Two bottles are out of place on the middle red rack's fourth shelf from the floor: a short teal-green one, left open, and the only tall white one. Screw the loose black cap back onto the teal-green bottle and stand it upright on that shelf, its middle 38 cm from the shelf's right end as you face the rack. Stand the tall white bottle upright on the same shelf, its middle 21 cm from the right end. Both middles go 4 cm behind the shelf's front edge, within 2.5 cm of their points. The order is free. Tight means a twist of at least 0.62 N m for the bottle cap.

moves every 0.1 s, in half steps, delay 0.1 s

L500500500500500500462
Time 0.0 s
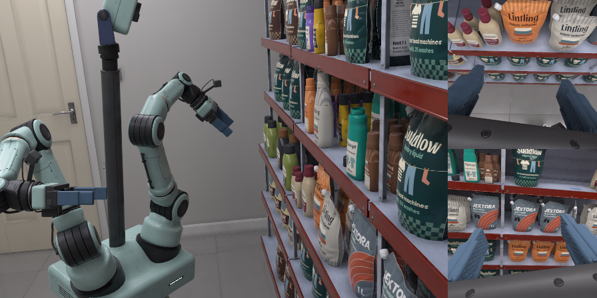C515 R424587493600507499501472404094e359569567 L498592651568573504495511401094e438572580

R500500500482498500500 L512504498500504497500
R500500500456496501500 L529508497500510494500
R500500500422494501500 L556514492498518488500
R500500500398494500500 L580520490497528484500
R500500500382492500500 L602526484494534481500
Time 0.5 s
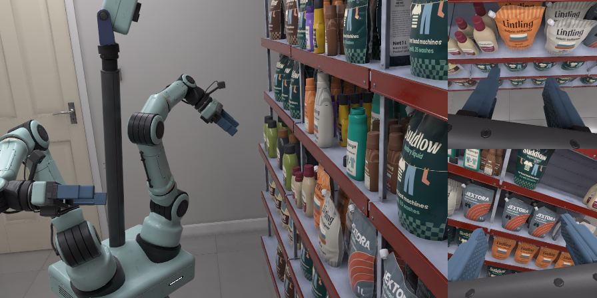C515 R424587493600507500504444417094e357569566 L505594650571570499488511401056e437571581

R500500500377492500500 L614528480493536480500
R500500500374492499500 L620528469491534477500e520476570
R500500500374492499500 L621526460491532477500e528480568
R500500500375492501500 L621524450488528476500e532484562
R500500500374492502500 L618520442488522479500
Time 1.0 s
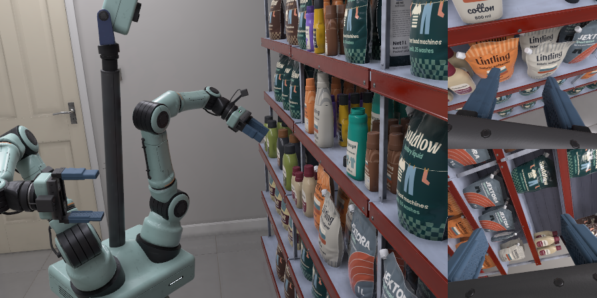C515 R424587493600506499506400498094e349573566 L530600644578557475464509407056e440565596

R500500500374492502500e465518493 L612516431486516480500
R500500500375492501500 L607512422486510480500
R500500500375490501500 L601508415487504482500
R500500500374490499500 L596506409487498485500e517500514
R500500500374490499500 L588500402488492486500e513502502
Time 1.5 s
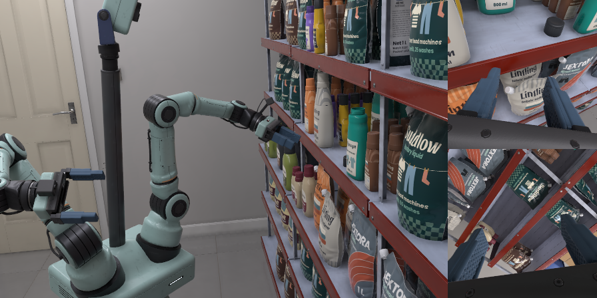C515 R425587493600507500504443582094e340577564 L555603627582543462456505410056e446563606

R500500500374492499500 L581498397488486486500e509502498
R500500500375492501500 L573494394490484488500e506500495
R500500500375492501500 L564492396491480489500e506500492
R500500500375492501500 L552492409492482491500e507502489
R499500498374492499500 L537494429495484494500e508502488
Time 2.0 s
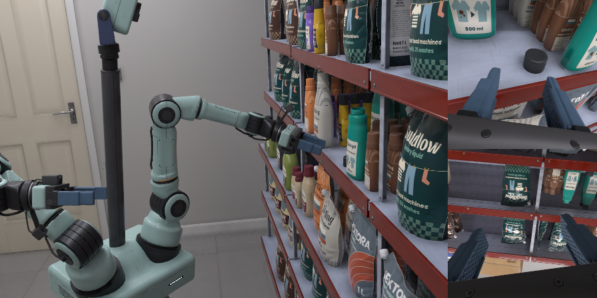C515 R425587493600507500498535593094e330585559 L572602604589532468466501406056e449563607

R498500501374492499500 L521496456496490495500
R498500501374492499500
R500500500383492502500e456560454
R500500500399494502500e457570442 L502500499
R499498498429496500500
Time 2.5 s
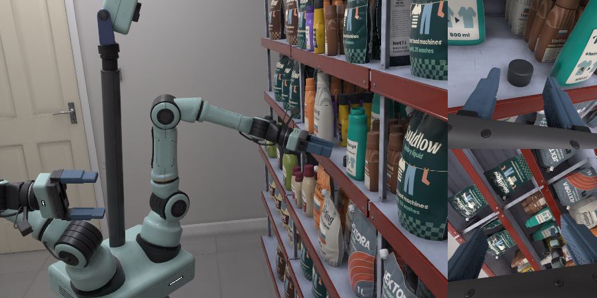C515 R424587493600507500493597525094e319597551 L575602597592529473471500404056e450564605

R499498498463498500500e481536469
R500500500 L500500500
hold
R501500502500500500500
R500500500
L509508498
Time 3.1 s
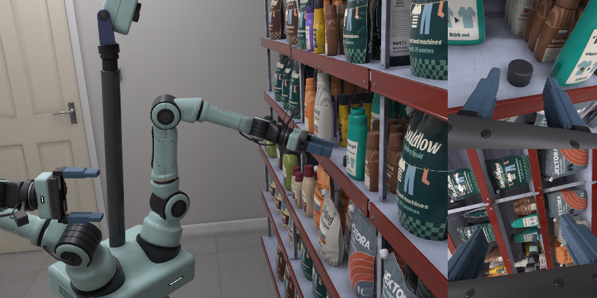C515 R424587493600507499493600502094e315605544 L575602597592529473471500404056e450564605

L526520494
L540530492
L546530490
L545528488
L542522488
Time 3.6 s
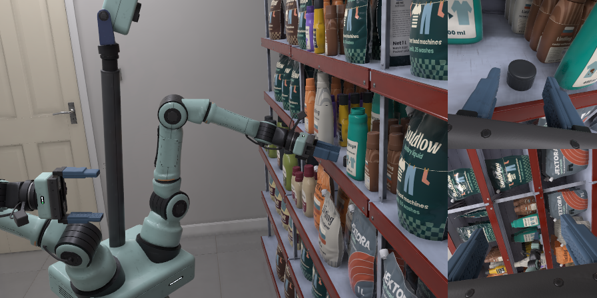C515 R424587493600507499493600502094e315605544 L581606595592529473471500404056e457565606

L542516488
L541512489
L530506493
hold
L504500499
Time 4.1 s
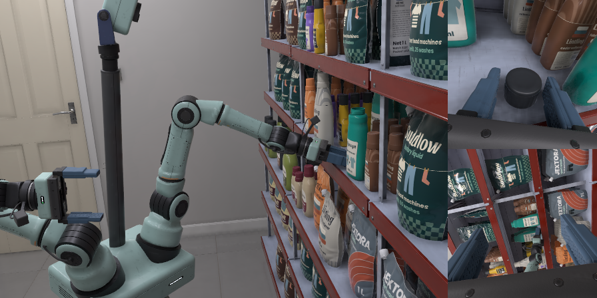C515 R424587493600507499493600502094e315605544 L590610593592529473471500404056e466566611

hold
hold
L500500500500500500460
L500500500500500500460
L499500498500500500460
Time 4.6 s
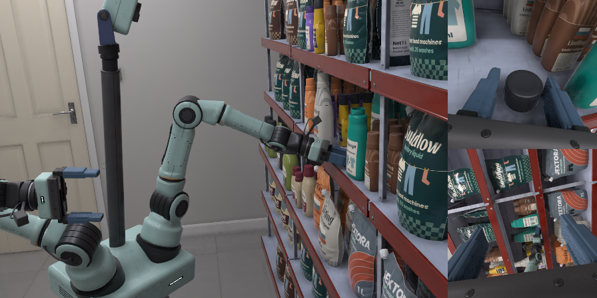C515 R424587493600507499493600502094e315605544 L591610593592529473471500404044e467567611

L500500500500500500490
L500500500500500500490
L497490500500500500490
L492472499500498500500
L473456496500496500500
L454448495500490500500
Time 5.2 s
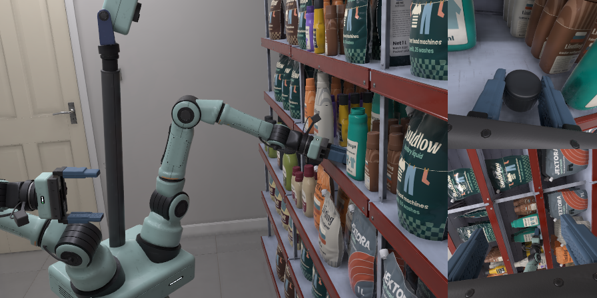C515 R425587493600507499493600502094e315605544 L590607593592529473472500404043e466566611

L430444491501486502500e413484471
L413440487500482500500e396486486
L418436480500482500500
L440434472500486500500
L462436467500490500500
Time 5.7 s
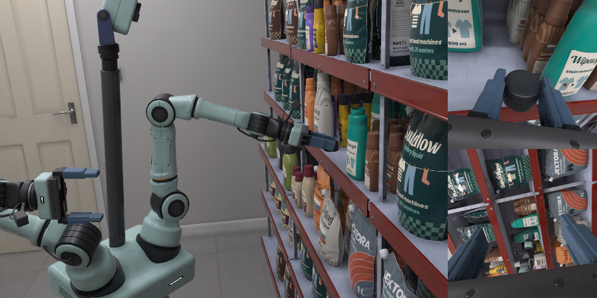C515 R424587493600507499493600502094e315605544 L574594590594529484483500402043e447563609

L483430455
L500420438
L513410426498502501500
L520410425498504501500
L520422436
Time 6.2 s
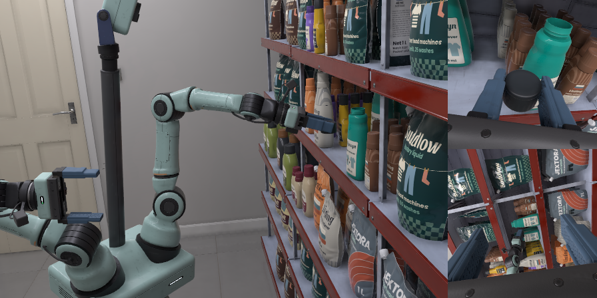C515 R424587493600507499493600502094e315605544 L572576577594530486485500401043e450563623

L515440453500504500500
L510462471
hold
L502494496
hold
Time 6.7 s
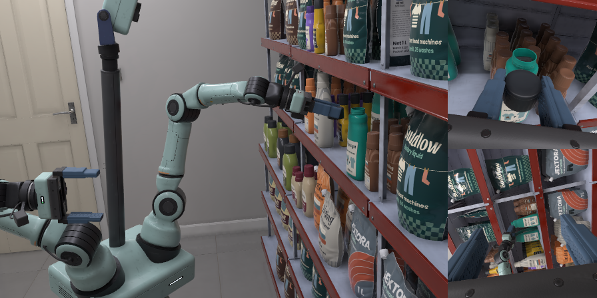C515 R424587493600507499493600502094e315605544 L575566569594530484483500401043e461565623

hold
L500498500500500497500
L503484500499500490500
L504468499499500483500
L510456499496500474500
L514454498495500470500
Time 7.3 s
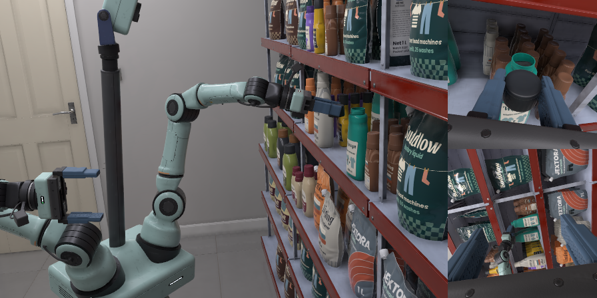C515 R424587493600507499493600502094e315605544 L575564569595525484483500401043e461565623

L529466497494500468500
L538482492494500468500
L548500491
L546508490498502488500
L542508494
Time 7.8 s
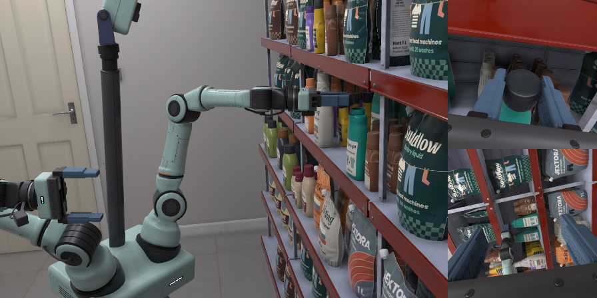C515 R424587493600507499493600502094e315605544 L582558568599503484484500401043e463565621

L533508496
L523504496
L516504497
L509504498500500503500
L506510500500498506500
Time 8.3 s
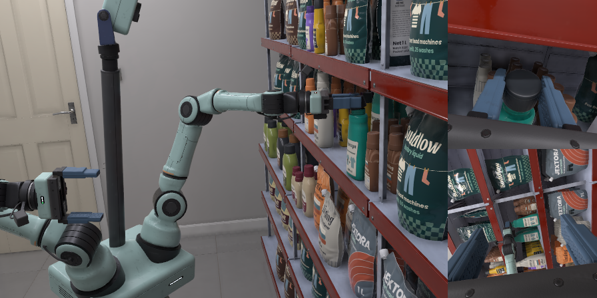C515 R424587493600507499493600502094e315605544 L589559567599501483483500401043e472568622

L504512499503498516500
L506514500505498527500
L504516499505500537500
L502518499507502539500
L500514497506502529500
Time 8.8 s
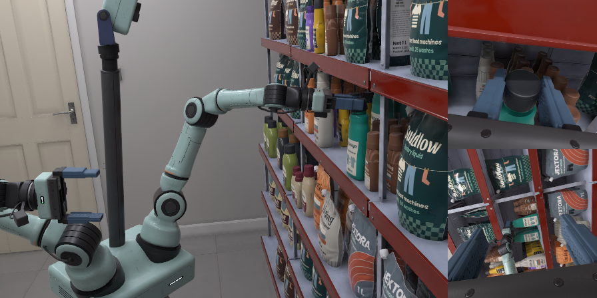C515 R424587493600507499493600502094e315605544 L590561567597516484484500401043e477570623

hold
L500504500501500504500
hold
L500502500
hold
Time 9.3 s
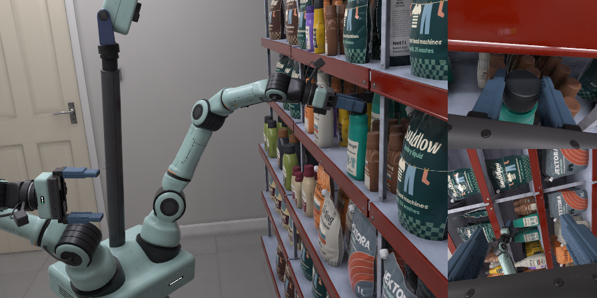C515 R424587493600507499493600502094e315605544 L590563567595528484483500401043e481573622

hold
L500502500501500502540
L500502500501500502540
L500502500501500502540
L500500500500500500513
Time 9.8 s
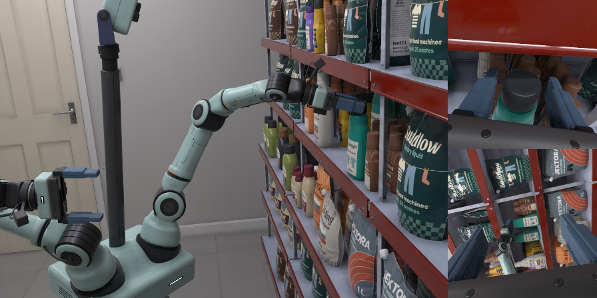C515 R424587493600507499493600502094e315605544 L590563567595528484483500401076e482573622

hold
hold
L500502500
L500516500500496500500
L503534500500492500500
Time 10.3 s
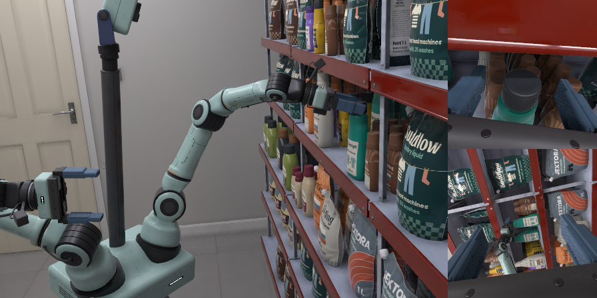C515 R424587493600507499493600502094e315605544 L590563567595528484483500401089e482573622

L503554500500488500500
L506568500500484497500
L504576502500482497500
L506578500500482497500
L507578502500482497500
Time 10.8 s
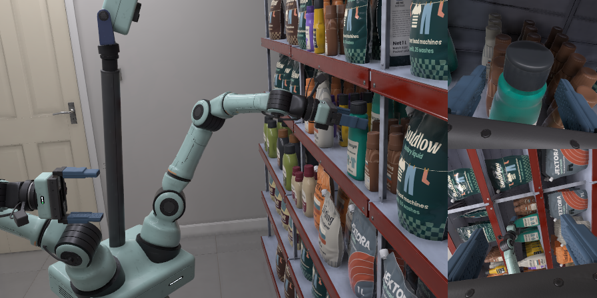C515 R424587493600507499493600502094e315605544 L591575567596527493493500400089e482573622

L506576500500484497500e530518501
L504566502500486497500
L503550503499488498500
L501528502
L500512500
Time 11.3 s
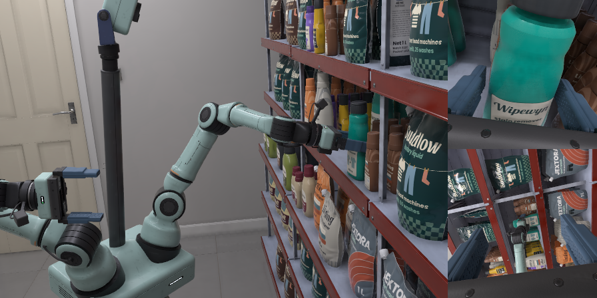C515 R424587493600507499493600502094e315605544 L592591567597525505505500400089e487576622

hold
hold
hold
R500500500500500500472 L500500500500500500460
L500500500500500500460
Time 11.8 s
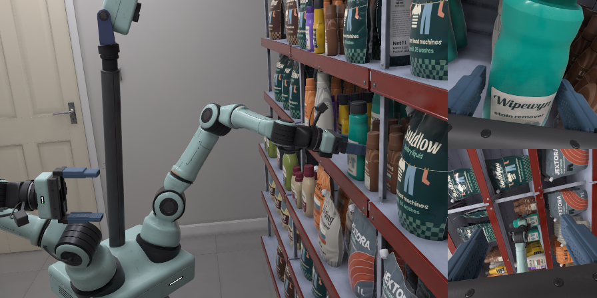C515 R424587493600507499493600502094e315605544 L592592567597525506506500400084e488577622

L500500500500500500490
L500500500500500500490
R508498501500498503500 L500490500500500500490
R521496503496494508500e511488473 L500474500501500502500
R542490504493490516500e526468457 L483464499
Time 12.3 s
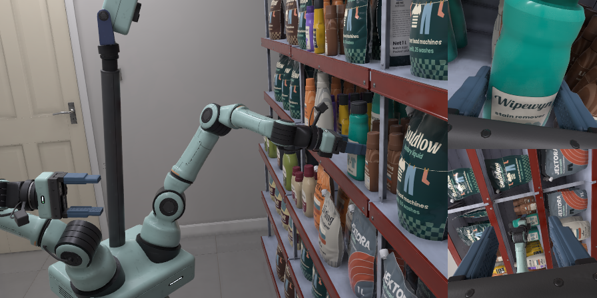C515 R425587493600508500492600501066e315605544 L592592567596526506507500400079e488577622

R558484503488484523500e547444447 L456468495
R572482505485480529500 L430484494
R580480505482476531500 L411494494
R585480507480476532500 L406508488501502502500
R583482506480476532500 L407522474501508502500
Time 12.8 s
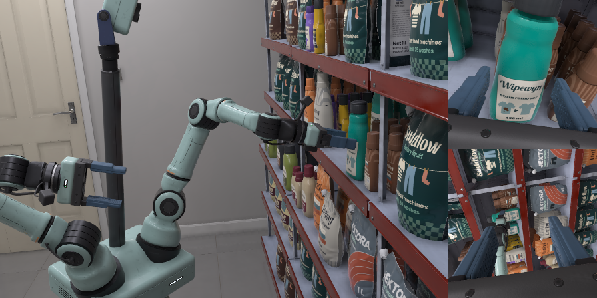C515 R440583494595528512473596489066e326592533 L579587566596526506506500400080e479571622

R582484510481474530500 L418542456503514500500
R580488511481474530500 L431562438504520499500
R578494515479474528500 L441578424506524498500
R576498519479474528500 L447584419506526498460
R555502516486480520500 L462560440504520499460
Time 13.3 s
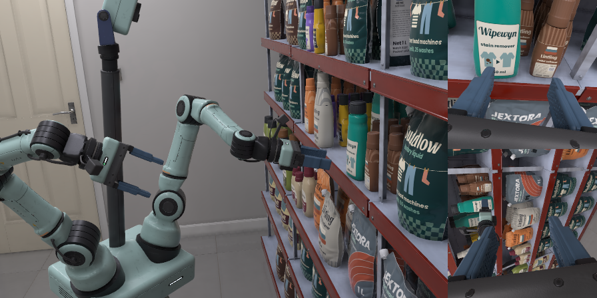C515 R457581496582552523456584467066e349578523 L562598554597524494493504400069e469567622

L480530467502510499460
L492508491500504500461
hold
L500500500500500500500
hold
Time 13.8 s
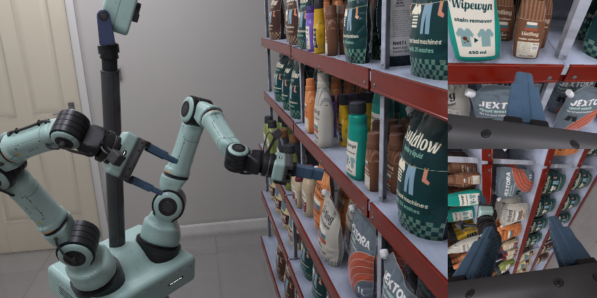C515 R463581498576559526453579460066e359574520 L558604549596524488486505401000e473569621

L503500500
hold
L503498503500500500540
L510490512498496501540
L522480529498492501540
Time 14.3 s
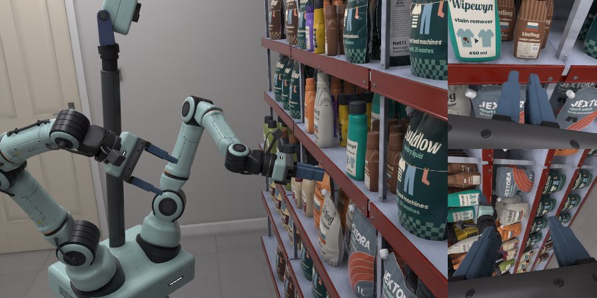C515 R463581498577559526453579460066e359574520 L559604549596524488487505401028e473569621

L537464547497488503540
L549452564496484501536
L554444570494482502500
L552448568494482502500
L544458555496486501500
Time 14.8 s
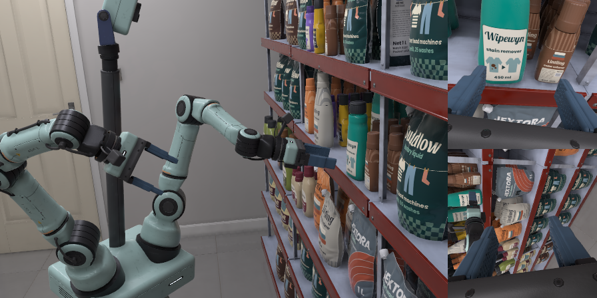C515 R463581498577559526453579461066e359574520 L568595561597525498497502400089e469567622

L531470539497488500500
L517482523
hold
hold
hold
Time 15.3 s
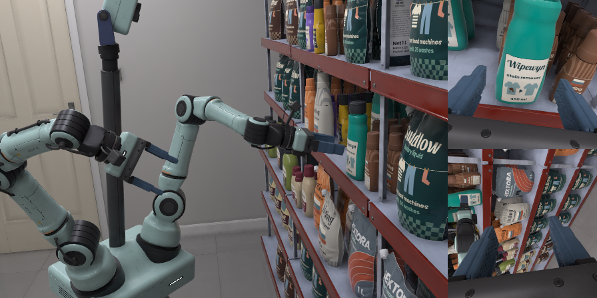C515 R463581498577559526453579460066e359574520 L573590567597526504504500400089e469567622

L514504498
L531508497
L548510498501502502500
L557510499
L558508501
L557506502
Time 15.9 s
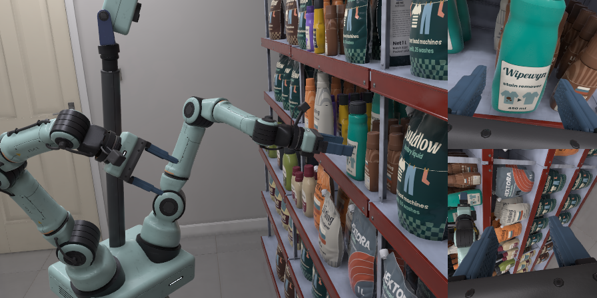C515 R463581498577559526453579460066e359574520 L581591567596526503503500400089e476570622

L552502503
L544502502
L527502501
hold
hold
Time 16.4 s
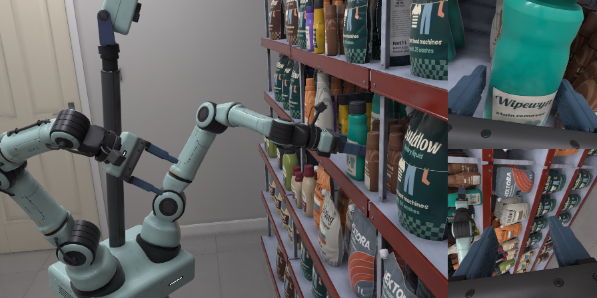C515 R463581498577559526453579460066e359574520 L591592567596526503503500400089e485575622

hold
L500500500500500500460
L500500500500500500460
L500500500500500500460
L500500500500500500490
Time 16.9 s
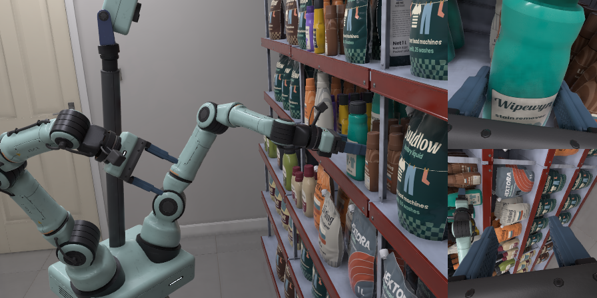C515 R463581498577559526453579460066e359574520 L592592567596526503503500400079e486575622

L500490500499500498490
L500474500499500498490
L483464499
L456464498
L427476494
L410486492
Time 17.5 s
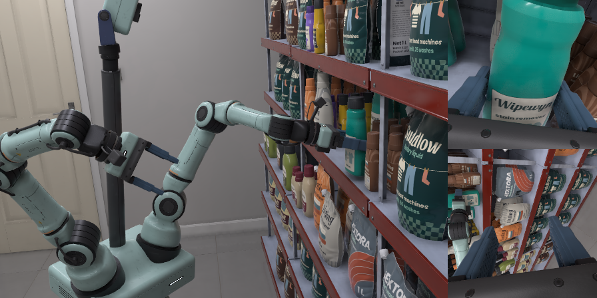C515 R463581498577559526453579460066e359574520 L589588567597526503503500400079e483574622

R500498503497498503500 L403502485500502500500
R502498509495494507500 L407518474502506499500
R504496517490486513500 L418540456504512499500
R509496526486480520500 L431560438504518499500
R518500534481474524500 L440574423506524498500
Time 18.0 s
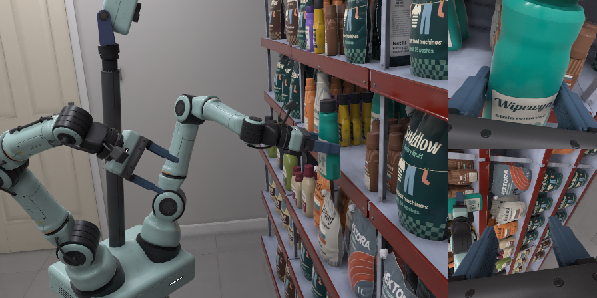C515 R463580499573562527452576457066e361573520 L569590563597525500500501400079e467567622

R527504538478472527500 L443582417506526498500
R533512543478472527500 L442586418506526498500
R542520543478470527500 L438586424506524498500
R552530545477470525500 L433586431506524495500
R563538546477470525500 L427588439506522495500e571534487
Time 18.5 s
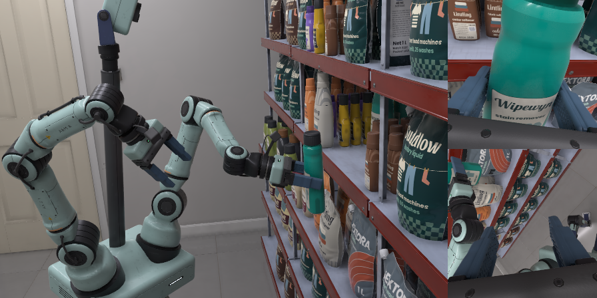C515 R469582508553579529450557435066e378570520 L556608546596523483481505402079e474569621

R573548549477470525500 L420588449506520495500
R582556551477470525500 L415586459506516495500
R589564550477472522500 L410584468506514495500
R594568549480474520500 L407586474506512495500
R594570546481476518500 L406584482506510495500
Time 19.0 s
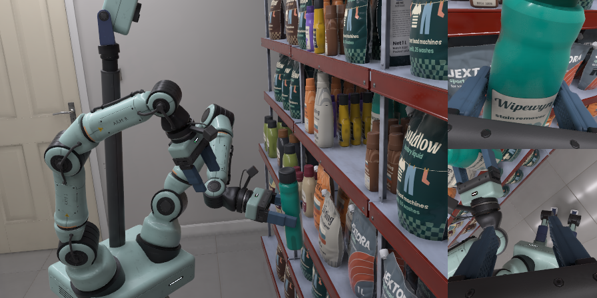C515 R486593518530592523458535416066e402570524 L538627535593521470468511406079e490578616

R593568545482476516500 L409580488506510495500
R582560538485480513500 L421568493506508495500
R563548528488484510500 L439552496
R538532517492490506500 L459532498503502497500
R519516510
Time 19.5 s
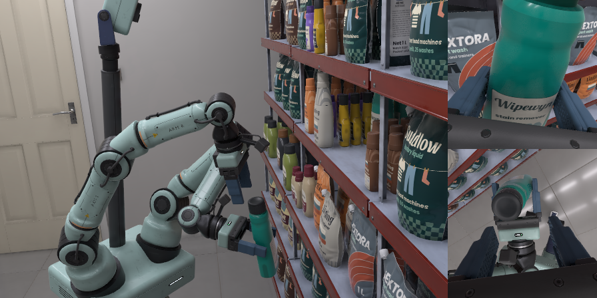C515 R505607527515598515470519406066e427578530 L519644532592518465462516409079e502590602

hold
hold
L500500500
hold
R500506500
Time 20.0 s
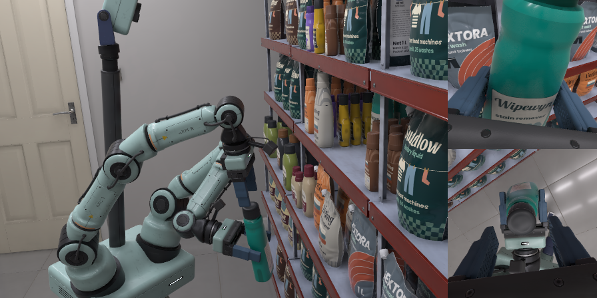C515 R507609529514598513472517405066e431580532 L517646532592518464461517409079e503592599

R503520503
R505536506
R508548509
R506550508
R505546506
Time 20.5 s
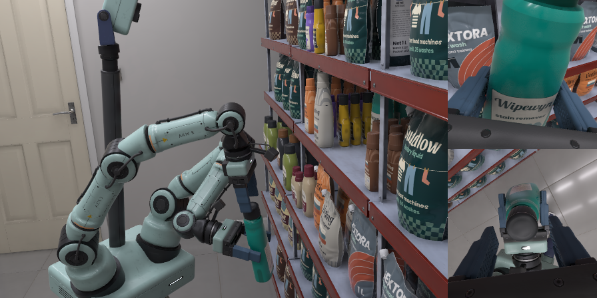C515 R508614530514598513472517405066e429579531 L517646532592518465462517409079e503592599

R504532505
R503518503
hold
hold
hold
